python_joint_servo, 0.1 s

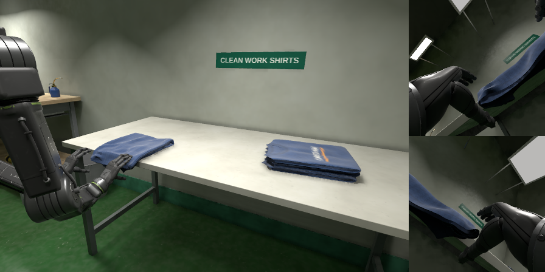R joints 0 14 -49 72 -120 -70 133, 461 -100 -4, 96 -10 -25, 25 -2 97, 81, tips 13 -10 103, 18 89 104, 3 90 105, -11 90 102, -23 86 87. L joints 6 21 -61 69 -115 -78 140, 451 123 -17, 98 0 -21, -21 0 -98, 81, tips 13 10 103, 17 -89 104, 4 -90 105, -11 -90 102, -23 -86 87. Torso joints 753. Base. Camera -163 -782 408, 85 43 -30, 45 -89 1
right.servo_j([0.004, 0.242, -0.861, 1.260, -2.093, -1.228, 2.322])
right.gripper.move(0.081)
right.move_thumb(0.013, -0.010, 0.103)
right.move_index(0.018, 0.089, 0.104)
right.move_middle(0.003, 0.090, 0.105)
right.move_ring(-0.011, 0.090, 0.102)
right.move_little(-0.023, 0.086, 0.087)
left.servo_j([0.097, 0.375, -1.065, 1.197, -2.011, -1.358, 2.447])
left.gripper.move(0.081)
left.move_thumb(0.013, 0.010, 0.103)
left.move_index(0.017, -0.089, 0.104)
left.move_middle(0.004, -0.090, 0.105)
left.move_ring(-0.011, -0.090, 0.102)
left.move_little(-0.023, -0.086, 0.087)
torso.move(0.753)
base.move(0.000, 0.000, 0.000)

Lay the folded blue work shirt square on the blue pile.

right.servo_j([0.043, 0.225, -0.852, 1.220, -2.085, -1.208, 2.337])
right.move_thumb(0.013, -0.011, 0.103)
right.move_index(0.018, 0.089, 0.105)
right.move_ring(-0.010, 0.090, 0.102)
right.move_little(-0.024, 0.088, 0.086)
left.servo_j([0.113, 0.346, -1.014, 1.157, -2.040, -1.311, 2.477])
left.move_index(0.017, -0.088, 0.104)
left.move_ring(-0.011, -0.089, 0.102)
left.move_little(-0.024, -0.088, 0.085)
